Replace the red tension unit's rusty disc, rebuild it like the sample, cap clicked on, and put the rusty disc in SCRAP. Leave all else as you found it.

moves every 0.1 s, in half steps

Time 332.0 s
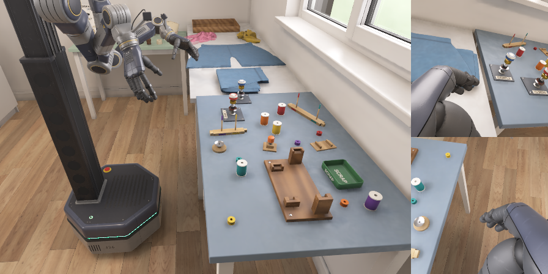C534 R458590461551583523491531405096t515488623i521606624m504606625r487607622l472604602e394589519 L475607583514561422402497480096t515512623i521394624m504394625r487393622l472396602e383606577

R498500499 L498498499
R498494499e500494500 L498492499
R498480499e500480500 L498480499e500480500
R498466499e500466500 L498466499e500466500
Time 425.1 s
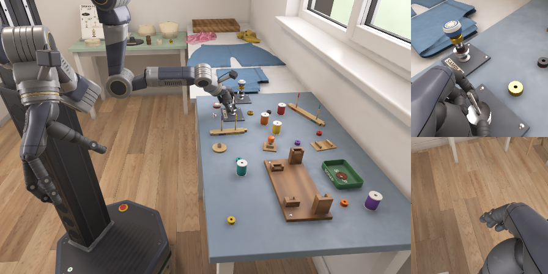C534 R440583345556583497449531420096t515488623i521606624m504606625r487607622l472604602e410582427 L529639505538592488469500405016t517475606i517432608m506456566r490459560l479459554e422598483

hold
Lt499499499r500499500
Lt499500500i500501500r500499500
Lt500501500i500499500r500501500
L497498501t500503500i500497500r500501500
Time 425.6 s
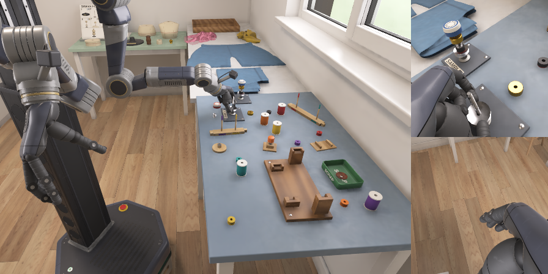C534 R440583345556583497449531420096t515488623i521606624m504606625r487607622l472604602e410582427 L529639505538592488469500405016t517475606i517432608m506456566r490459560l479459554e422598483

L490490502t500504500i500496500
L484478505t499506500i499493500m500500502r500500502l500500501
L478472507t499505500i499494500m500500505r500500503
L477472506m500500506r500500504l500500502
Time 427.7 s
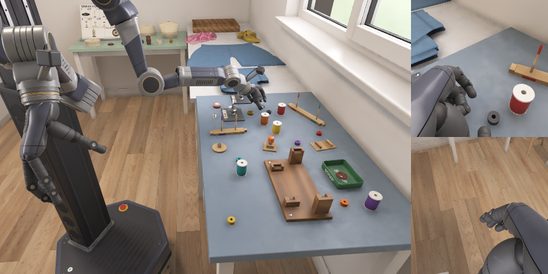C534 R440583345556583497449531420096t515488623i521606624m504606625r487607622l472604602e410582427 L563638511554582482469500405028t516483606i516423608m506456574r490460566l479461559e450595476

L504506497t501495500i501505500
L512514495i501505500
L520524492i501505500
L521530490t500499500i500505500
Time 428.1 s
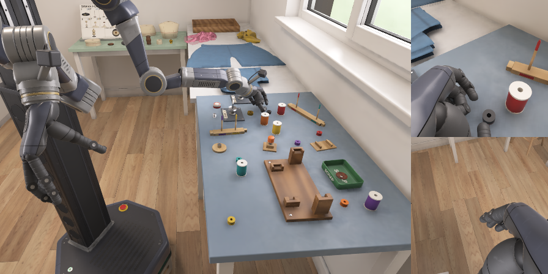C534 R440583345556583497449531420096t515488623i521606624m504606625r487607622l472604602e410582427 L566642510554582482469500405020t517478606i517429608m506456574r490460566l479461559e453594476

L515528492t500499500i500504500
L509520496t499501500
L504510497t500498499i501504499m500500498r500500498l500500499
Lt500498500i500501500m499500500r500500499l500501500
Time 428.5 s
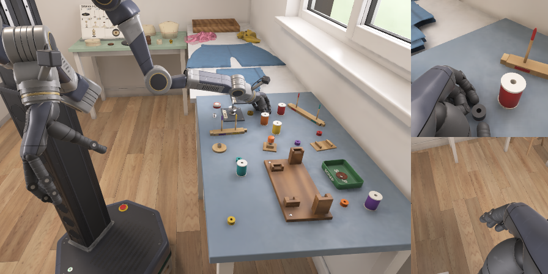C534 R440583345556583497449531420096t515488623i521606624m504606625r487607622l472604602e410582427 L569647508554582482469500405017t517477606i517434607m506456574r490460566l479461559e457592476

Lt500497499i500502499m500500499l500501500
Lt500495499i500503499m500500497r500500498l500500498
Lt501497500i501504500m500500501r500500501l500500501
Lt501496501i501504501m500500502
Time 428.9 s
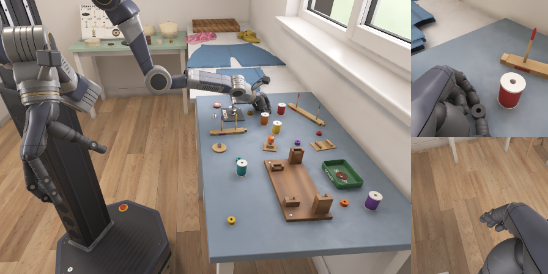C534 R440583345556583497449531420096t515488623i521606624m504606625r487607622l472604602e410582427 L569647508554582482469500405010t517472605i518437607m506457572r490460564l478461558e457592476

Lt500497501i500504501
Lt500496500i500504500
Lt500500499i500501499l500500499
Lt501498498i501503498m500500498r500500498l501499498
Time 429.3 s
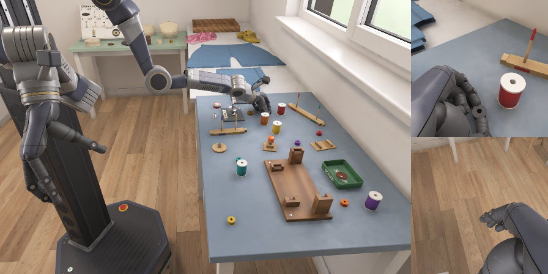C534 R440583345556583497449531420096t515488623i521606624m504606625r487607622l472604602e410582427 L569647508554582482469500405007t517470607i518439608m506457574r490460566l478461560e457592476

Lt501495498i501505497m500500497r500500497l501500497
Lm500500497r500500497l501499497
L498496499t500495498i501507497m500500497r500500497
L498488499t500495498m500500497r500500497l500500498
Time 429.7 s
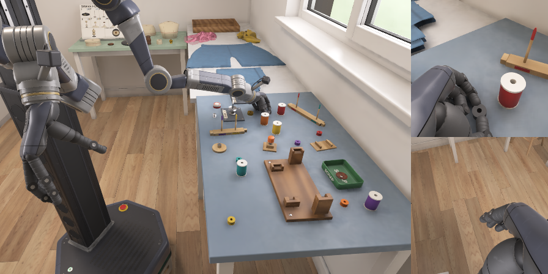C534 R440583345556583497449531420096t515488623i521606624m504606625r487607622l472604602e410582427 L569647508554582482469500405006t518469606i518439608m506457570r490460563l479460556e457592476

L496478500m500500497r500500497l500500498
L487470500m500500497r500500497l500500498
L474462498
L450454497m500500497r500499497l500499498
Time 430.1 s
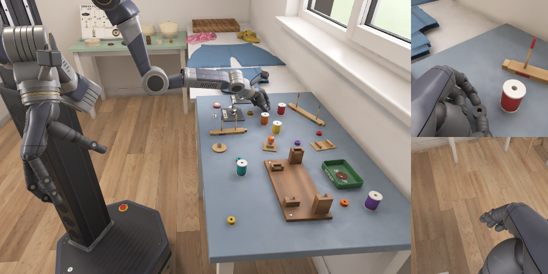C534 R440583345556583497449531420096t515488623i521606624m504606625r487607622l472604602e410582427 L566641508554582482469500405006t518469607i518439608m506457567r490460559l479460554e453594475

L427448498
L411448497
L403448495m500499498r499499499l500499498
L401450496
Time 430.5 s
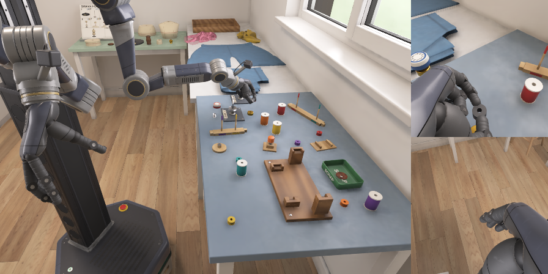C534 R440583345556583497449531420096t515488623i521606624m504606625r487607622l472604602e410582427 L548630508555582482469500405006t518469607i518439608m506456564r490459557l478459552e434598478

L401454496
L408464495t499495497m500499499r500498499
L420476497
L445492498
